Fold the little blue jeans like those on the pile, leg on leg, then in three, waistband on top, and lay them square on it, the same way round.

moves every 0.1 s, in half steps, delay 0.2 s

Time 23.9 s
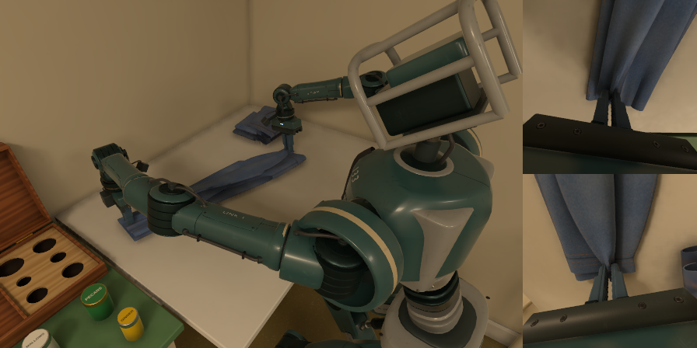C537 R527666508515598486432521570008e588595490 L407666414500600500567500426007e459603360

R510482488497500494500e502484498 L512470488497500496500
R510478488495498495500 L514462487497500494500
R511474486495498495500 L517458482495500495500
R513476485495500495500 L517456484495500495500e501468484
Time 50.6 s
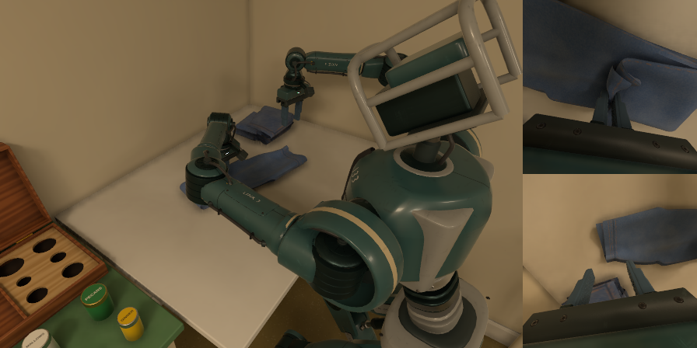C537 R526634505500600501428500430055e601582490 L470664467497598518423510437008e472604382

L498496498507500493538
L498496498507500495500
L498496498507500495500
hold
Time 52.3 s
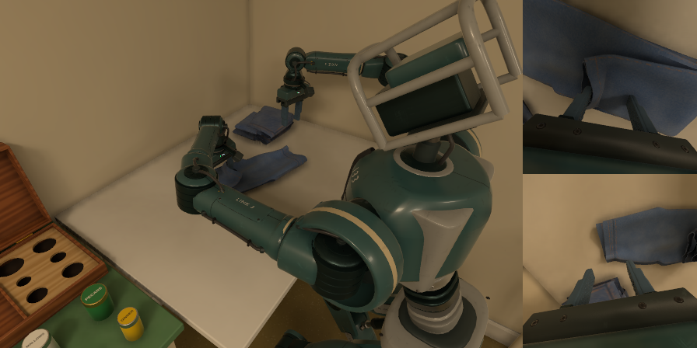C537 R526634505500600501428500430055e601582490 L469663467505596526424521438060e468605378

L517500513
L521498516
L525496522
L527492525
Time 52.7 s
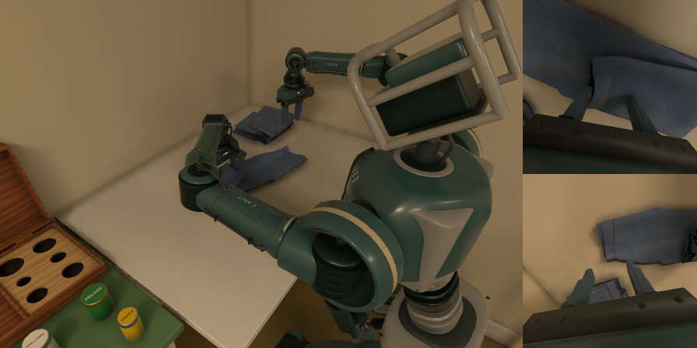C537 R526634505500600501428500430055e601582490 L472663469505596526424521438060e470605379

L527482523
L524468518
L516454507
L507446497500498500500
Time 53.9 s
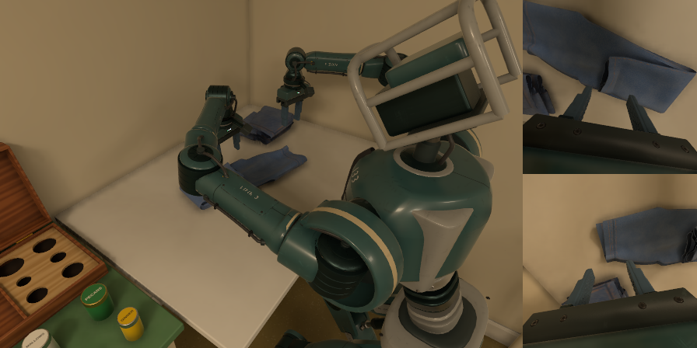C537 R526634505500600501428500430055e601582490 L474641465504597523427518434060e469593377

L472478461497498496500
L468480459
L468484459497500496500
L470486459497498496500
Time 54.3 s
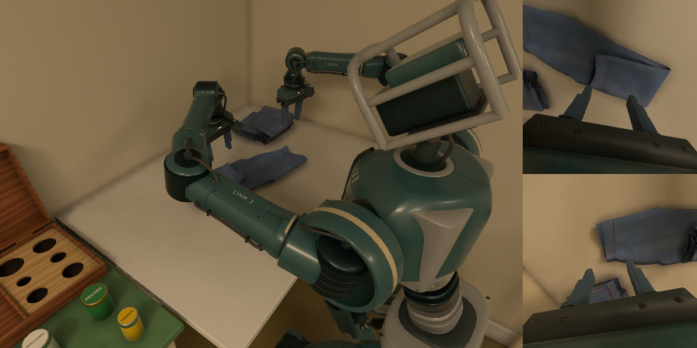C537 R526634505500600501428500430055e601582490 L468636456505598521428519433060e465591370

R500502500 L470488461497498496500
R500506500 L468488459
R500510500 L465490458499498496500
R500514498 L465492458499498496500
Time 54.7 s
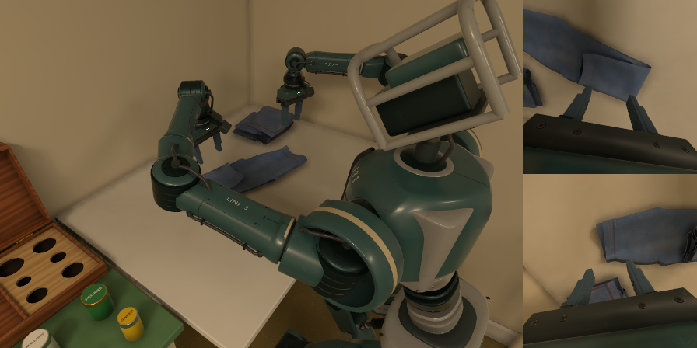C537 R526634505500600501428500430055e601582490 L462633449507598520429519432060e462591365

R497520496 L465496458497498496500
R497524496 L466496460
R500528498 L466496460499500496500e490496467
R500530498500500500497 L466496460499498496500
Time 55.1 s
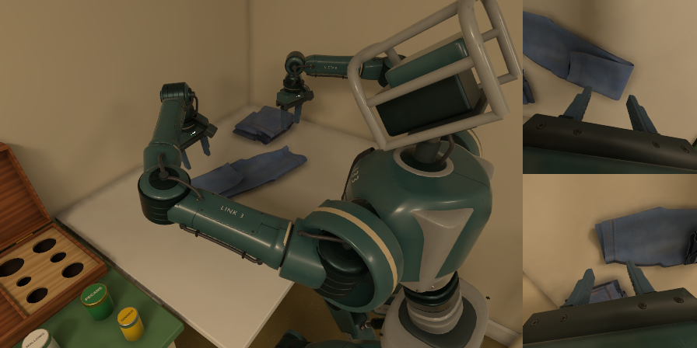C537 R526638504500600501428500430055e600584490 L454632439509598519431520431060e459591355

R497532496 L465496458499498496500
R497532496 L466496460
R497530496 L464498460499500496500
R499530496 L464498460499498496500
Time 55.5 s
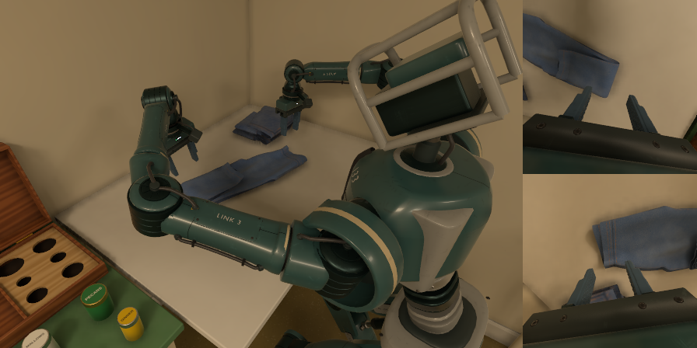C537 R525645503500600501429500430052e600586491 L447631430512597519432522430060e457591348

R499532496e498508502 L466498460499498496500
R499532496e494504501 L468498459
R497530496498500500500 L466498460499500496500
R497530494 L469500463
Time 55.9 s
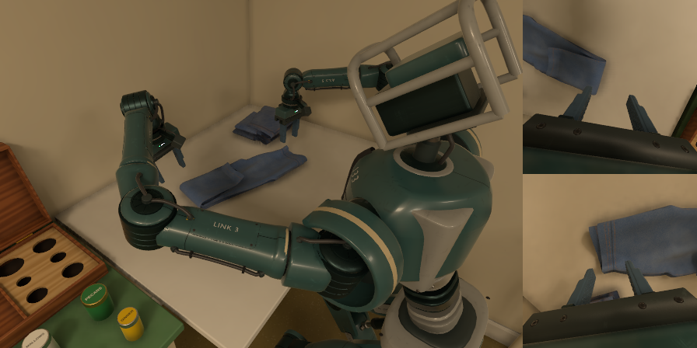C537 R525651503500600501429500430052e600588491 L439630422514597519433524430060e456592342

R497530496 L471500467499498496500
R497530496 L474500470
R497528496 L477498474500500498500
R499526496 L481500477500500498500
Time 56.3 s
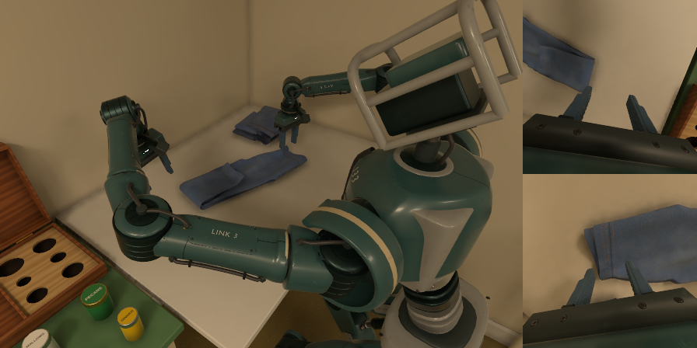C537 R525658502500600500429500430052e599590492 L433630414516597519434525429060e455593338

R500522498 L486500482
R498516498 L489500486
R498512498 L492500491
L495500495
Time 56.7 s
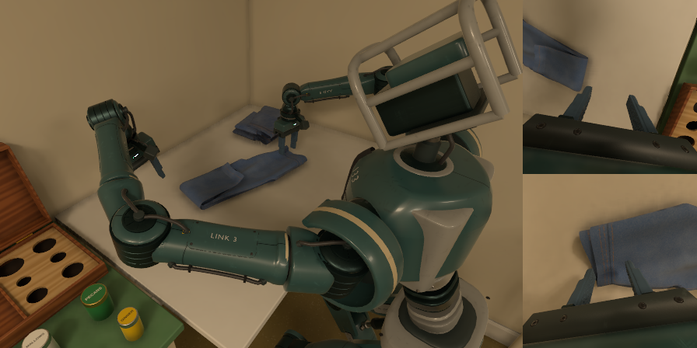C537 R524662501500600500429500430052e599592492 L430630411517597519434526429060e455594336

R500504500
L498500498
R500500500
L500500500
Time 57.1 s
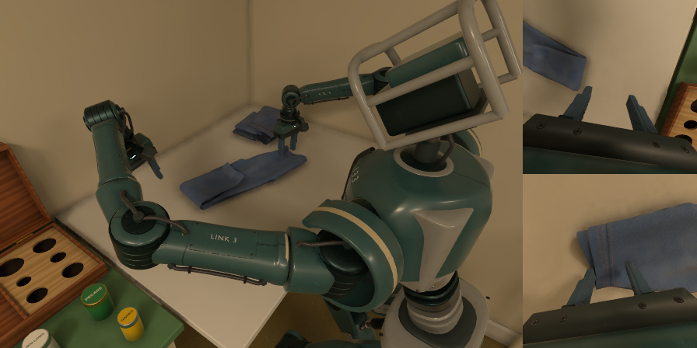C537 R524663501500600500429500430052e598593492 L429630410517597519434526429060e455594335

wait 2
R500504500
R500514500
R500520498
R498522498
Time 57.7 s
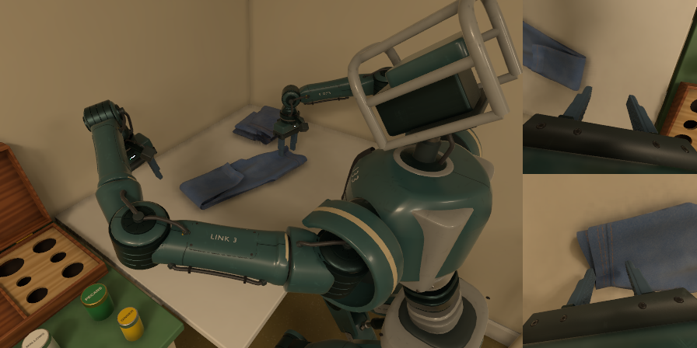C537 R524664501500600500429500430052e598593492 L429630410517597519434526429060e455594335

R498520498
R500516500
R500512500
R500510500
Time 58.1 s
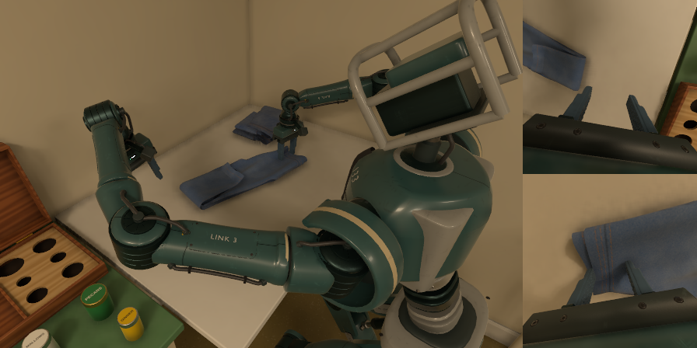C537 R524668501500600500429500430052e597595492 L429630410517597519434526429060e455594335

R500510500
hold
hold
R500506500
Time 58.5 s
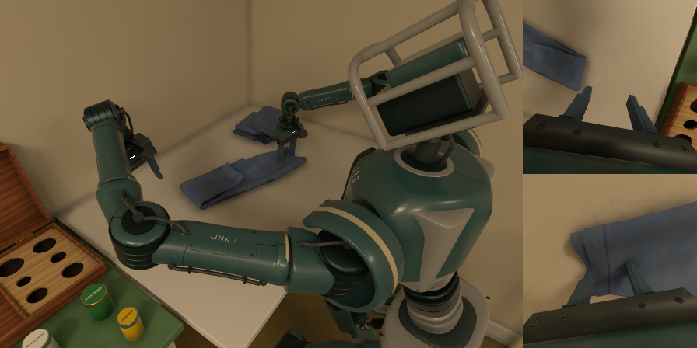C537 R524669501500600500429500430052e597595492 L429630410517597519434526429060e455594335

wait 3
R500508500
R500508500500500500490
R500508500500500500490
R502506500498500500497
R502506498
R502508500498500500490
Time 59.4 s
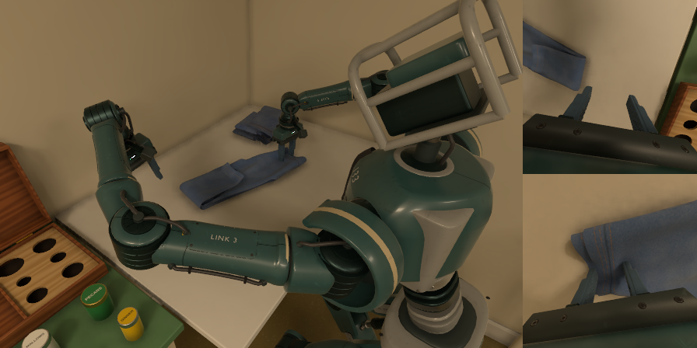C537 R524669501500600501428501430043e597595492 L429630410517597519434526429060e455594335

R502508500500500500490
R502508500498500500496
R500508498498500500504
R502508500498500500492
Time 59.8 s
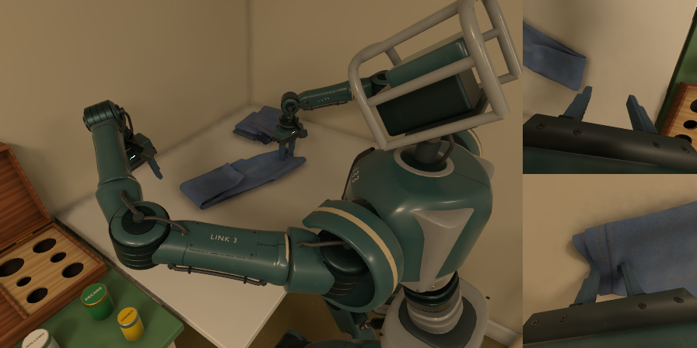C537 R524669501500600501429500430036e597595492 L429630410517597519434526429060e455594335

R502508500500500500490
R502508500500500498490
hold
R500508498498500500494
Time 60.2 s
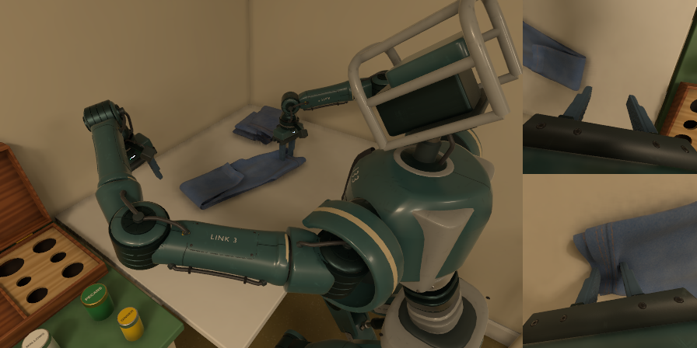C537 R524669501500600501429500430030e597595492 L429630410517597519434526429060e455594335

hold
hold
hold
R502508498498500500492
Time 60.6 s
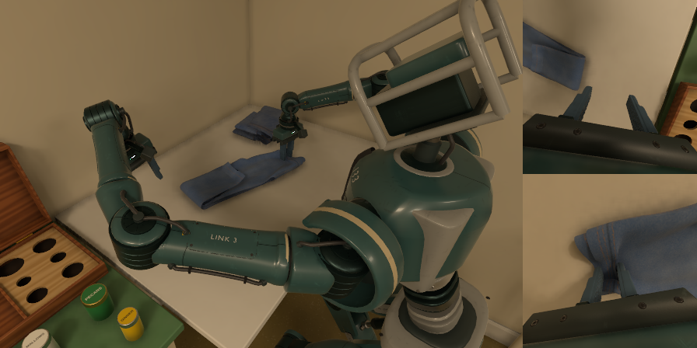C537 R524669501500600500428500430025e597596492 L429630410517597519434526429060e455594335

hold
R502508500
R500500500500500500500
hold
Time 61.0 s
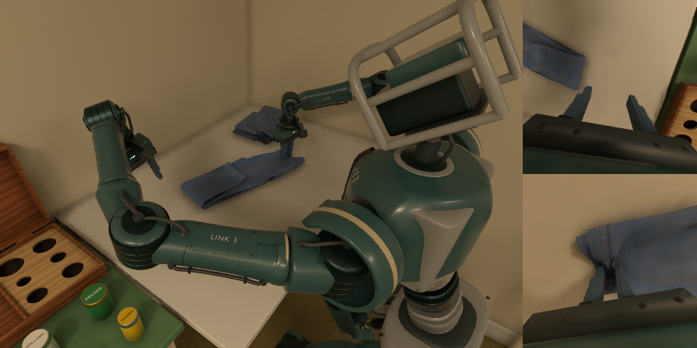C537 R524669501499600500429500430019e597596492 L429630410517597519434526429060e455594335

hold
R500504500500500500503
hold
hold
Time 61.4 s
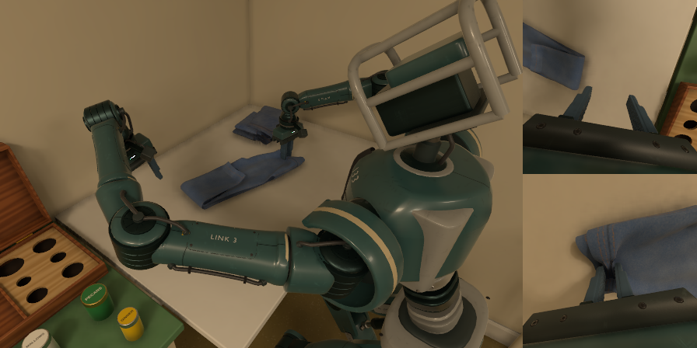C537 R524669501499600500429500430018e597595492 L429630410517597519434526429060e455594335

R502504502500500500496
R502506502
hold
R500506500
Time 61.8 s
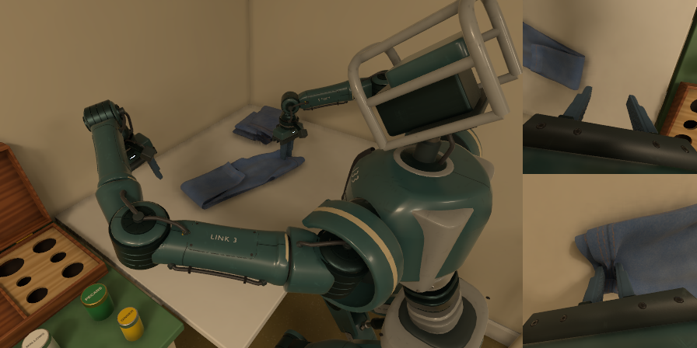C537 R524669501499600501428500430018e597595492 L429630410517597519434526429060e455594335

R500508500
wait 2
R500508500498500500492
hold
R502506500
R502508500500500498500
R502508500500500498495
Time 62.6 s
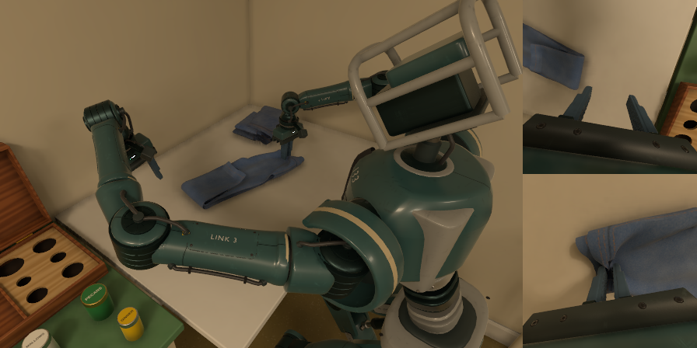C537 R523669501499600500429499430011e597596492 L429630410517597519434526429060e455594335

hold
hold
hold
hold
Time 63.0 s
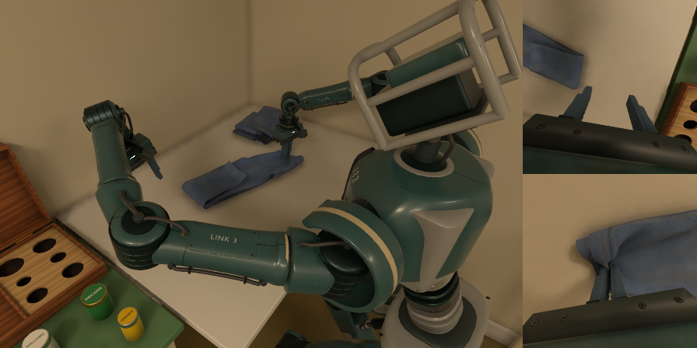C537 R523669501499600500429500430006e597596492 L429630410517597519434526429060e455594335

R502508502500500500490
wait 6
R500502498
R497498496
R495490493
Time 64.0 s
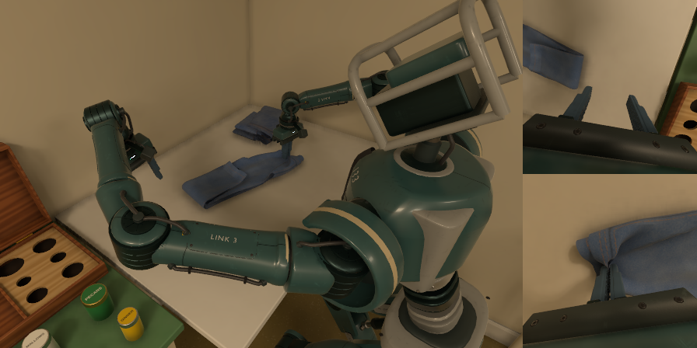C537 R524669501499600501429500430004e597595492 L429630410517597519434526429060e455594335

R492482491
R490476490
R490474490
R490474490
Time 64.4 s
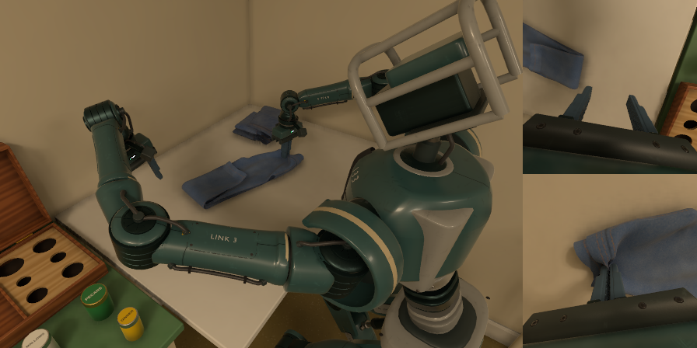C537 R523667500499600500429500430004e597595492 L429630410517597519434526429060e455594335

R490476492
R493480493
R495486495
hold
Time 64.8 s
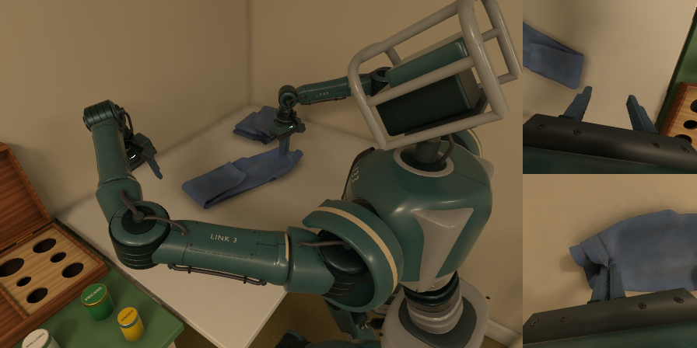C537 R521661498499600500429500430004e595592491 L429630410517597519434526429060e455594335

R500498498
hold
R500500500
hold
hold
